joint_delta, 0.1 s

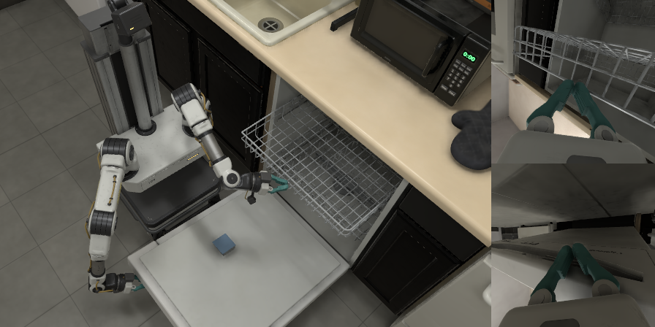R joints 40 93 -12 71 -102 -79 -2, 396 -329 182, 45 78 -43, -90 38 -23, 0. L joints -51 28 -41 98 107 -57 -64, 573 193 666, 57 79 -21, -81 58 0, 0. Torso joints 152. Camera 1055 -441 1918, -42 38 -82, 62 78 5

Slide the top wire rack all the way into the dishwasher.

R499498500503500501498500 L516488489520476526511500
